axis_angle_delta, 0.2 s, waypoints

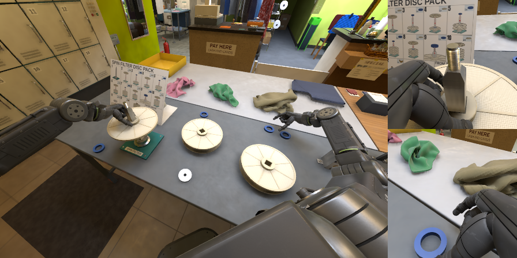R 439 -639 48, 26 51 -82, 90 -44 1, 50, tips 13 -4 104, 13 82 105, 5 37 63, -8 34 55, -18 33 50. L 611 72 165, -15 -56 -82, -97 26 0, 32, tips 13 -9 105, 13 -70 105, 5 -38 53, -9 -36 47, -19 -35 43. Base. Head -21 46. Camera 128 -31 540, 64 -25 -72, -36 -93 0

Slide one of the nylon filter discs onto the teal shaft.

right position: 0.0 0.0 0.0; rotation: 0.02 0.60 0.80 0.3; gripper: 4.9; thumb: 0.0 0.0 0.0; index: 0.0 0.0 0.0; middle: 0.0 0.0 0.0; ring: 0.0 0.0 0.1; little: 0.0 0.0 0.0
left position: 0.0 0.1 -4.4; rotation: -0.37 -0.12 -0.92 0.1; gripper: 1.7; thumb: 0.1 -1.8 -0.2; index: 0.1 1.8 -0.2; middle: 0.0 0.0 0.1; ring: 0.0 0.0 0.0; little: 0.1 0.1 0.0
base: 0.0 0.0 0.0
